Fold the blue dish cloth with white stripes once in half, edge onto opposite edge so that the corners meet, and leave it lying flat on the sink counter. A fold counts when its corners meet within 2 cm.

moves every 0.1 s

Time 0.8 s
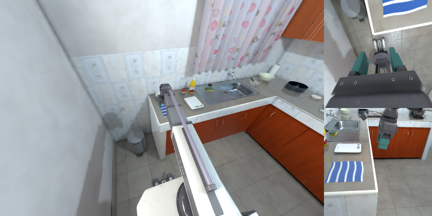C543 R500653426494598520596500527049e506606390

R505494552514501504500
R504493549513501504500
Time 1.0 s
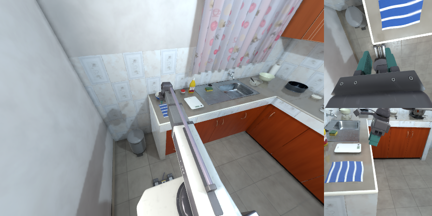C543 R501652437492595529597500526036e508606396

R504493546513500503500
R504492541511500503500
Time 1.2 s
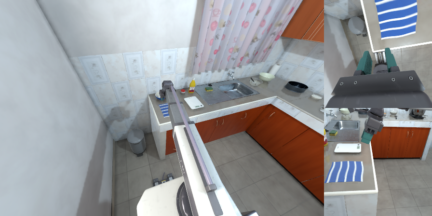C543 R502651446490592537596500526036e510606402

R503493535510500503500
R502495524507501502500
